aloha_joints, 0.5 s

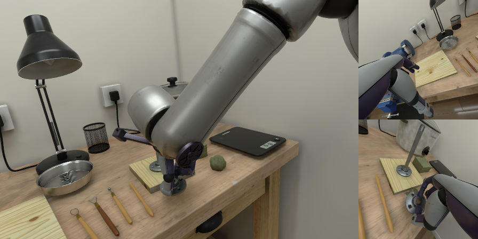R joints -41 39 115 -63 60 143, 489 -30 914, 7 8 -99, 59 -81 -2, 3, tips 17 31 114, 25 69 114, 6 31 79, -11 28 71. L joints -24 -17 120 -49 63 57, 352 324 1143, 0 0 -100, -93 -37 0, 106, tips 17 12 136, 28 -115 137, 5 -116 138, -18 -116 134. Camera 58 182 1229, 83 -47 -30, -51 -85 -10
[-0.421, -0.295, 2.086, -0.847, 1.103, 0.998, 1.00, 0.017, 0.012, 0.136, 0.028, -0.115, 0.137, 0.005, -0.116, 0.138, -0.018, -0.116, 0.134, -0.719, 0.674, 2.010, -1.106, 1.054, 2.490, 0.03, 0.017, 0.031, 0.114, 0.025, 0.069, 0.114, 0.006, 0.031, 0.079, -0.011, 0.028, 0.071]

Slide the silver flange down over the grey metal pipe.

[-0.421, -0.295, 2.086, -0.847, 1.103, 0.998, 1.00, 0.017, 0.012, 0.136, 0.028, -0.115, 0.137, 0.006, -0.116, 0.138, -0.018, -0.116, 0.134, -0.738, 0.624, 1.878, -1.012, 1.152, 2.317, 0.00, 0.018, 0.035, 0.111, 0.024, 0.065, 0.112, 0.005, 0.031, 0.079, -0.011, 0.028, 0.071]
